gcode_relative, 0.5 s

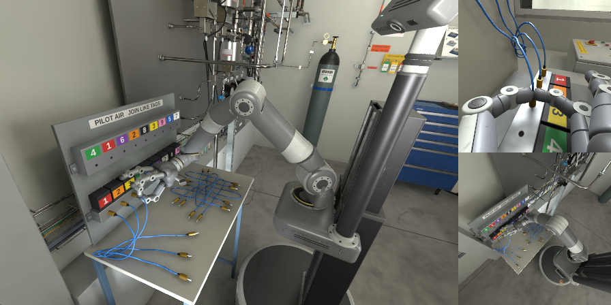R 626 333 853, 14 95 -27, -2 27 96, 0, tips 0 -14 159, 30 95 177, 0 7 162, -30 94 176. Camera 96 750 1353, 36 -82 -45, -90 -43 6

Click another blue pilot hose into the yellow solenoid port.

G91 G1 X-3.9 Y-3.1 Z1.6 A0.0 B0.0 C0.1 S40.3
M100 (thumb) 0.0 -37.7 12.7
M100 (index) 0.0 27.9 -17.3
M100 (middle) 0.0 52.4 17.9
M100 (ring) 0.0 27.2 -16.6
